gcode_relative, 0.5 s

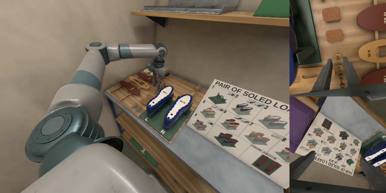R 414 -219 387, 48 26 -84, -47 88 0, 128. L 608 396 85, 0 0 -100, 0 100 0, 30. Base. Camera 115 56 541, 53 49 -69, 68 -73 0

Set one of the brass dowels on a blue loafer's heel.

T2 G91 G1 X-0.2 Y0.3 Z-29.3
